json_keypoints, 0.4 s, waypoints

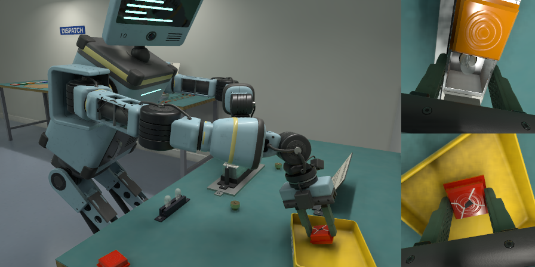R 765 -349 35, 39 -7 -92, 89 -23 40, 42. L 520 -35 57, 1 0 -100, 97 -25 1, 50. Base. Camera 668 -997 442, -28 92 -28, 96 29 0
{"right": {"points": [718.5, -340.9, 145.0, 738.1, -341.7, 22.7, 792.8, -356.0, 47.1]}, "left": {"points": [519.4, -34.8, 176.8, 554.4, -43.5, 57.1, 486.2, -25.9, 56.6]}, "base": [0.0, 0.0, 0.000]}

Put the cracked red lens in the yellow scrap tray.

{"right": {"points": [718.4, -341.1, 145.3, 732.4, -340.3, 20.4, 798.6, -357.7, 49.9]}, "left": {"points": [519.4, -34.8, 176.8, 552.6, -43.1, 57.0, 487.9, -26.3, 56.6]}, "base": [0.0, -0.1, 0.000]}
